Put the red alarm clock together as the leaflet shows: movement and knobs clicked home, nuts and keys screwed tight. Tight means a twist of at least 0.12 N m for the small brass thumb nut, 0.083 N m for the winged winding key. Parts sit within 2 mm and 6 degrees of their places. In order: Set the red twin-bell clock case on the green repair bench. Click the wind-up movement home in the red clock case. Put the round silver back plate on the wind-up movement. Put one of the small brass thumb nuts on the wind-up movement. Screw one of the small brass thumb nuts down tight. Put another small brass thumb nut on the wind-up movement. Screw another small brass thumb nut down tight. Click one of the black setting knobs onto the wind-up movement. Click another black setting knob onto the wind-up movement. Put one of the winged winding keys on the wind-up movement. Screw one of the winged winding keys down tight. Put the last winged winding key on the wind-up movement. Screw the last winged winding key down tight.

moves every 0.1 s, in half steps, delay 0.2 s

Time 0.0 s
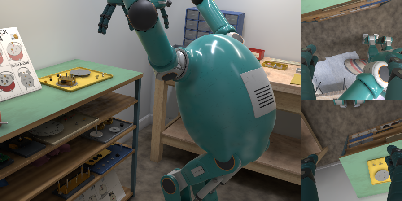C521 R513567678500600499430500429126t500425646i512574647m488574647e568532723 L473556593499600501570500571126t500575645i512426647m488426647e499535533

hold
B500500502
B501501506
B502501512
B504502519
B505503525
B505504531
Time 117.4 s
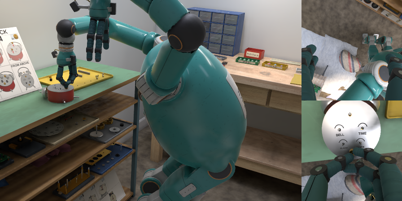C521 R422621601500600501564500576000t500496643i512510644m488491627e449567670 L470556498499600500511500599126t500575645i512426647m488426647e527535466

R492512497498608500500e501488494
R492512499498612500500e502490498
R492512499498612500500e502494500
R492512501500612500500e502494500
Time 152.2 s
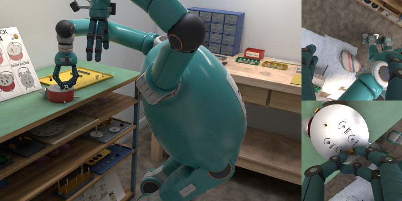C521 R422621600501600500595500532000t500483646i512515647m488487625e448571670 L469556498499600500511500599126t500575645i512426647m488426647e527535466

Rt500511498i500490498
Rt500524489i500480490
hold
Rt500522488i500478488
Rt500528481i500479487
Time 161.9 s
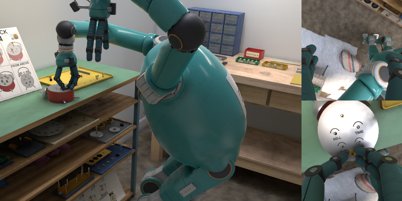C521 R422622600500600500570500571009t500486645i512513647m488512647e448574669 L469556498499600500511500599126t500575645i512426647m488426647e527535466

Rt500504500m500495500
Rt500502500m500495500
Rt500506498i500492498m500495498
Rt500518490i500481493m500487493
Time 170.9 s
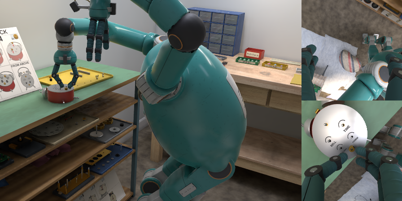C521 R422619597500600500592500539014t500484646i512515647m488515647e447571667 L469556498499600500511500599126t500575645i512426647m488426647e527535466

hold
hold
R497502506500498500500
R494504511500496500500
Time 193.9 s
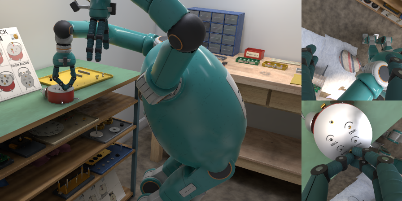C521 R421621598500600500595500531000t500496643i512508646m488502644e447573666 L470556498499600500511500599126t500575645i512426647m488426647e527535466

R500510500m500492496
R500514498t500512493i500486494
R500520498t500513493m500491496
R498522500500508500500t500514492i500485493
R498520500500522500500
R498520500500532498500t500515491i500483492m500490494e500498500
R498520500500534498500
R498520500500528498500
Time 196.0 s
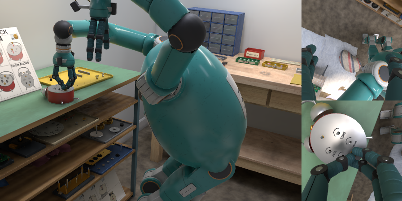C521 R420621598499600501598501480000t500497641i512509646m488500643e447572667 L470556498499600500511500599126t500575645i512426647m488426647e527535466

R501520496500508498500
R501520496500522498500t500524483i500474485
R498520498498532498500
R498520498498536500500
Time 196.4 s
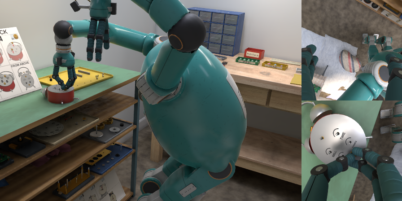C521 R420621598500600501596501473000t500498641i512508646m488500643e447572666 L470556498499600500511500599126t500575645i512426647m488426647e527535466

R501520496498528500500
R501520496500514500500
hold
hold
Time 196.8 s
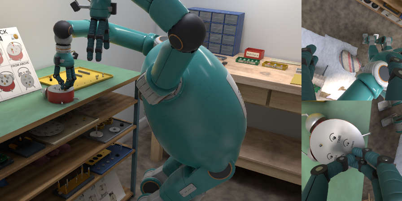C521 R420622599500600501590501456000t500498641i512508645m488500643e447572667 L470556498499600500511500599126t500575645i512426647m488426647e527535466

R499520496498516498500
R499520496498530498500e500502502
R499518496498534500500
R499518496500532500500t500523484i500475486
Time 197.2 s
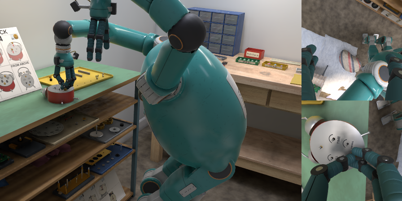C521 R420622599500600501582500443000t500498641i512508645m488500643e447571667 L470556498499600500511500599126t500575645i512426647m488426647e527535466

R498518498500522500500m500483490
hold
Ri500476487
Rt500521486i500481490
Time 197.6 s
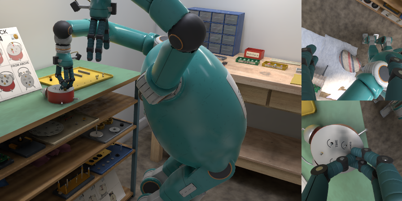C521 R420622599500600501575501433000t500500639i512502643m488499642e447571667 L470556498499600500511500599126t500575645i512426647m488426647e527535466

Rt500519487
R501508496
R501504496t500519487
R501498496
R503496496
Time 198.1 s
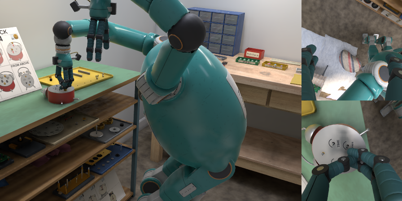C521 R419622599500600501575500433000t500501639i512500643m488498642e447571667 L470556498499600500511500599126t500575645i512426647m488426647e527535466

R503496496
Rt500515490i500487492m500488493
Rt500511493i500491495m500492496
Rt500505497i500496498m500497499
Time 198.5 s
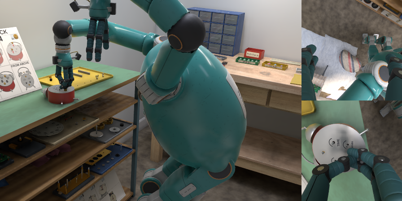C521 R420621598500600501575500433000t500501640i512501643m488499643e447571667 L469556498499600500511500599126t500575645i512426647m488426647e527535466

Rt500502499i500499500m500499500
R500500502t500498500i500502500m500503501
Rt500489503i500509503m500510503
R500500500t500483504i500514503m500516504
Rt500482505i500514504m500516504
Ri500512503
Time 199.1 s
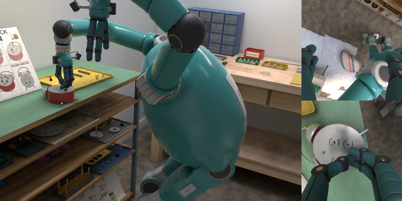C521 R420621598500600501575500433000t500494641i512505645m488506645e447570667 L469556498499600500511500599126t500575645i512426647m488426647e527535466

Rt500495502i500509502
R500500500t500499501m500501500
R500498500i500501500
R500494500t500501500i500498499
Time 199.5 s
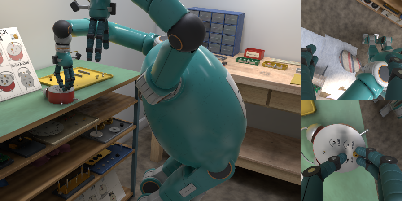C521 R420621598500600501575500434018t500482645i512517648m488517647e447570667 L469556498499600500511500599126t500575645i512426647m488426647e527535466

R500494500t500501500
R500492500t500501500
R500492500t500501500i500498499m500498499
R500494500t500501500i500499500
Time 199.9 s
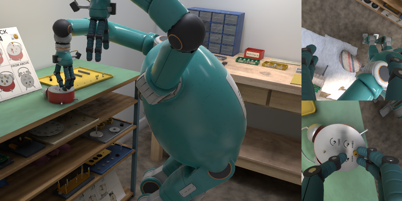C521 R420620598500600501575500433017t500483645i512517647m488516647e447570667 L469556498499600500511500599126t500575645i512426647m488426647e527535466

Ri500499500
hold
hold
R503500494500464500500
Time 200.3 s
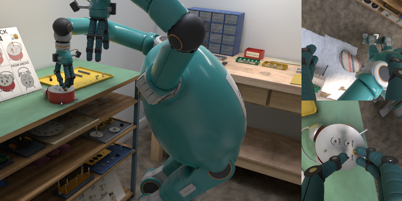C521 R420619598500600501575500433014t500484645i512515647m488515646e447569667 L469556498499600500511500599126t500575645i512426647m488426647e527535466

R506500487500426500500
R506500485500412500500e496502487
R506500489500412500500
R506500489500416500500
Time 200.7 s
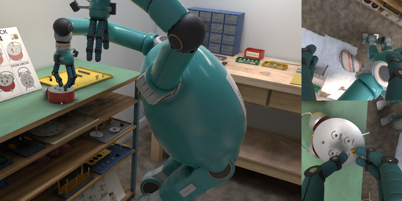C521 R421619596500600500598500479014t500484645i512515647m488515646e447570665 L469556498499600500511500599126t500575645i512426647m488426647e527535466

R506502489500424498500
R503500492500452500500
hold
R500500500500498500500
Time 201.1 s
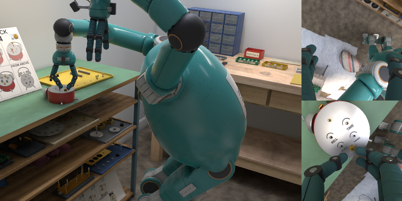C521 R422619594500600500597500523014t500484645i512515647m488515646e446572663 L469556498499600500511500599126t500575645i512426647m488426647e527535466

R500500500
hold
R499500506
R498504512
R499510510
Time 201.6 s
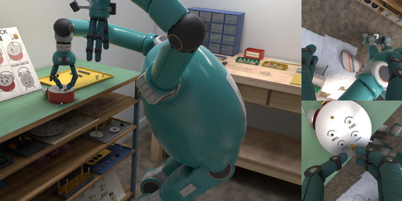C521 R422619594500600500597500523014t500484645i512515647m488515646e446572664 L469556498499600500511500599126t500575645i512426647m488426647e527535466

R499514504
R500512500
R500510500
hold
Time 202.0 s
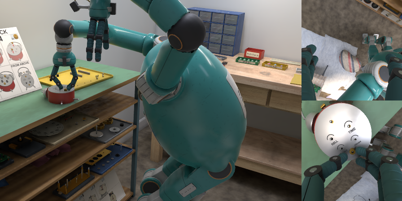C521 R421621596500600500597500523014t500484645i512515647m488515646e446574665 L469556498499600500511500599126t500575645i512426647m488426647e527535466

hold
hold
Rt500504500i500495500m500495500
hold
Rt500504500i500495500
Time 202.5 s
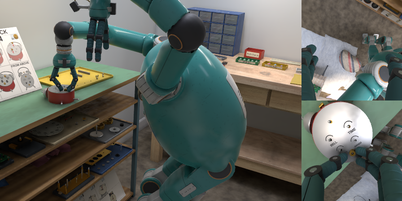C521 R421622596500600500597500523011t500485645i512514647m488513647e446574665 L469556498499600500511500599126t500575645i512426647m488426647e527535466

Rt500504500i500500499m500495500
Rt500504500m500495500
Rt500499500i500501500m500495500
Rt500505498i500495499m500496499
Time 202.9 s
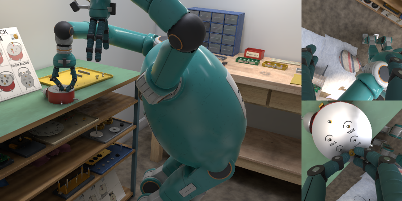C521 R421622596500600500597500523005t500489645i512513646m488508647e446574665 L469556498499600500511500599126t500575645i512426647m488426647e527535466

R500500500t500515492i500486494m500490494
Rt500524487i500480491m500484491
Ri500480491m500486492
Rt500515492i500485494m500490495
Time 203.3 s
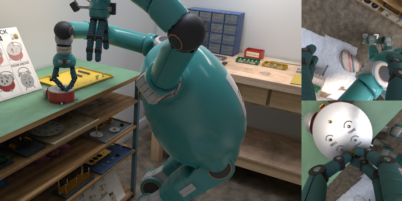C521 R421621596500600500597500523000t500495642i512509645m488502644e446574665 L470556498499600500511500599126t500575645i512426647m488426647e527535466

Rm500490495
Rt500516491i500484493
Rt500517490m500489494
Ri500483492
R500506500t500518489m500488494
R500510500t500519488i500482491m500488493
R498516500i500481491m500487493
R498520500t500520487m500487492
R498522500500508498500t500521487i500480490m500486492e500506502
R498522500500522498500i500479490e500504502
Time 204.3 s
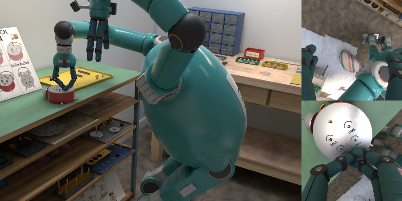C521 R421621596500600500597500523000t500496642i512509645m488500643e446574665 L470556498499600500511500599126t500575645i512426647m488426647e527535466

R498522502500530498500t500522486m500486492e500506502
R498522502500534498500t500522485i500478489m500485491e500504502
R498522502500528498500t500523485i500477489e500506502
Rt500523484i500477488m500484490
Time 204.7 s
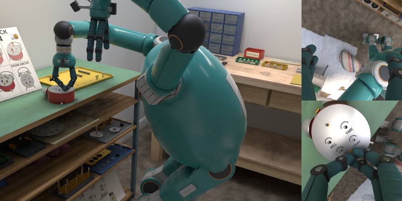C521 R421622596500600500600500504000t500496642i512510645m488500643e446573665 L470556498499600500511500599126t500575645i512426647m488426647e527535466

R500522500500506500500
Rt500524483i500475487m500483489
hold
hold
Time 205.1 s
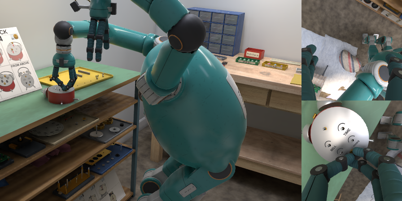C521 R421622596499600500600501498000t500496642i512510645m488499643e446573665 L470556498499600500511500599126t500575645i512426647m488426647e527535466

R500522500498514498500
R500522500498530498500
R500522500500536498500
R500522500500534498500
R500522500500522498500
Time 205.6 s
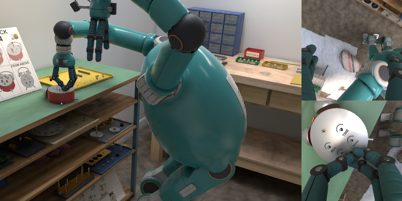C521 R421622596499600500599501485000t500497641i512510645m488499642e446572665 L470556498499600500511500599126t500575645i512426647m488426647e527535467

hold
hold
R500522498498512498500
R500522498498522500500
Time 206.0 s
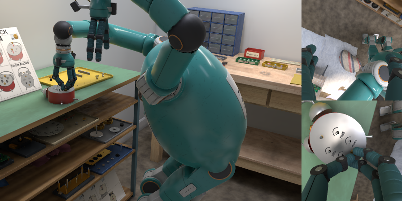C521 R420622596500600501596500473000t500497641i512510645m488499642e446572665 L470556498499600500511500599126t500575645i512426647m488426647e527535466

R500522498500524500500
R500522498500522498500
R500522498498516498500
hold
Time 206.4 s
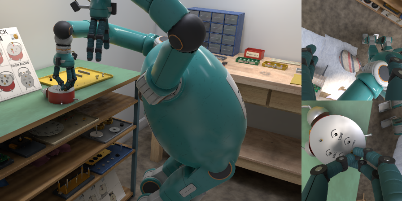C521 R420622596499600501592501460000t500497641i512510645m488499642e446572665 L470556498499600500511500599126t500575645i512426647m488426647e527535467

R501522496
hold
hold
R501522496500510500500
R501522496500520500500
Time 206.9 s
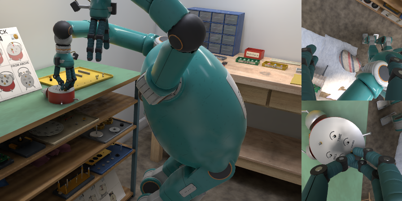C521 R420622597500600500590500456000t500497641i512510645m488499642e447572666 L470556498499600500511500599126t500575645i512426647m488426647e527535466

R501522496500524498500
R498522498498522498500e500502502
R499522496498514500500
R501522496500506500500
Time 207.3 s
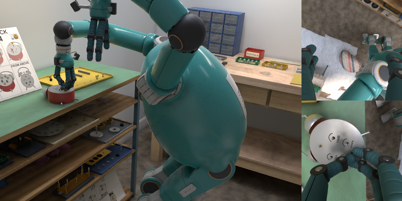C521 R420622597500600501583500445000t500498641i512509645m488499642e447572665 L470556498499600500511500599126t500575645i512426647m488426647e527535466

hold
hold
R498522498498512500500
R498522498498520500500
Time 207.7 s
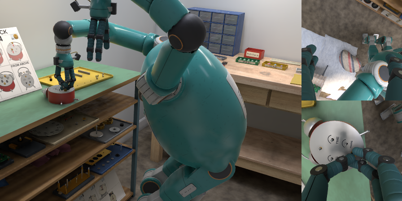C521 R420622597500600501581501441000t500498641i512509645m488499642e447571665 L470556498499600500511500599126t500575645i512426647m488426647e527535466

R498522498500524498500
R498522498500524498500
hold
R498520498498506500500
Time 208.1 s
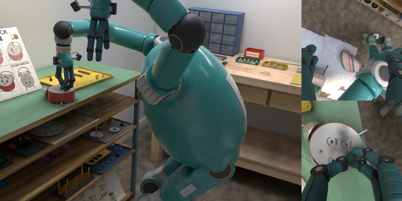C521 R420622597500600501572500431000t500498641i512509645m488499642e447571666 L470556498499600500511500599126t500575645i512426647m488426647e527535466

hold
hold
R499514496
R499508496
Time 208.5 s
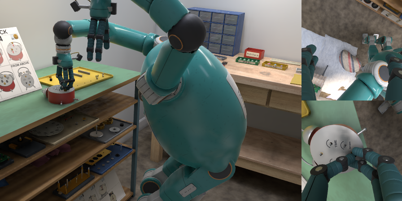C521 R420622597500600500569500428000t500498640i512509645m488499642e447571666 L470556498499600500511500599126t500575645i512426647m488426647e527535466

R499502496500500500500
R498498498
hold
Rt500517489i500486492m500486492
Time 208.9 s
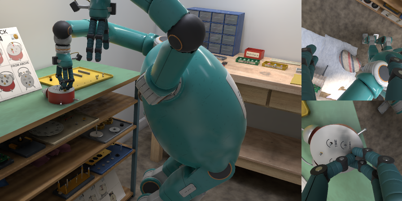C521 R420621596500600500569500428000t500501639i512502642m488498642e447571665 L469556498499600500511500599126t500575645i512426647m488426647e527535466

Ri500485492
Rt500492506i500503504m500506505
Rt500484506i500512504m500515505
R500500500t500484505i500512503m500516504
hold
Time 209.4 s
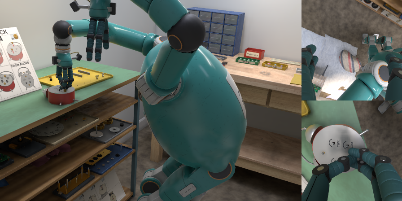C521 R420621596500600500569500428000t500499641i512504645m488500644e447571666 L469556498499600500511500599126t500575645i512426647m488426647e527535467

Ri500508501m500509501
Ri500506501m500506501
Ri500502500m500502500
Rt500499500
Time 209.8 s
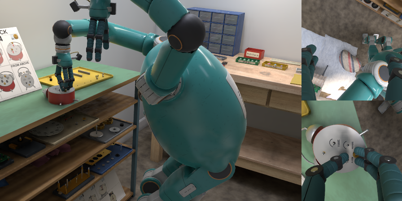C521 R420621596500600500569500428013t500485645i512515647m488515647e447571665 L469556498499600500511500599126t500575645i512426647m488426647e527535466

R500498500i500499500m500499500
R500496500
R500494500
R500494500
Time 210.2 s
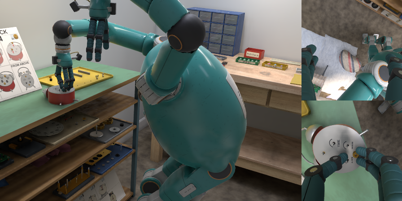C521 R420621596500600500569500428014t500484645i512515647m488515647e447571665 L469556498499600500511500599126t500575645i512426647m488426647e527535466

R500492500
R500492500
hold
hold
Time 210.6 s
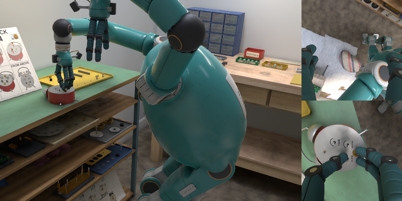C521 R420619596500600500569500428014t500484645i512515647m488515647e447570665 L469556498499600500511500599126t500575645i512426647m488426647e527535466

hold
R501500494500464500500
R504498486500426500500e496502487
R504498484500410500500e496504487
R504498486500410500500e496504487
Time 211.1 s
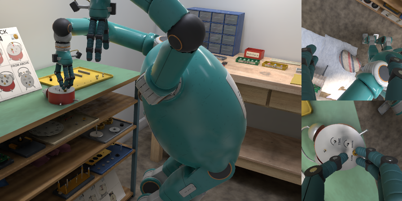C521 R420619595500600500586500448014t500484645i512515647m488515647e446570664 L469556498499600500511500599126t500575645i512426647m488426647e527535466

R504502486502412500500e495508489
R504498486500422500500e496504487
R503500492500454500500
R501500496500484500500
